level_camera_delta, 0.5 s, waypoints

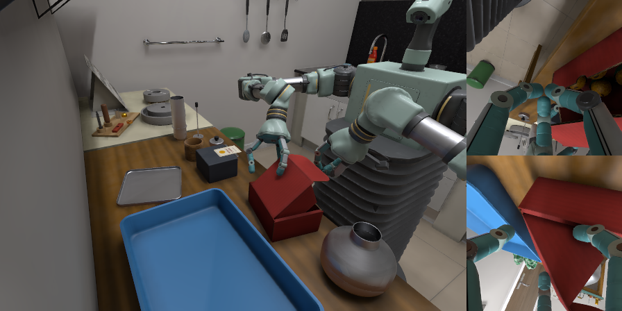R 111 391 598, -14 75 -64, 98 3 -17, 82, tips 0 -49 147, 41 24 146, -43 25 147. L 263 376 590, -25 89 37, -9 36 -93, 5, tips 0 10 147, 9 -5 147, -11 -6 147. Base. Camera 503, 1 50 87, 100 -2 0

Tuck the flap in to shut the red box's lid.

R499507501501498502512t500500500i521503500m500499500 L482500492500500500498t500500500i500501500m502502500 B500501500
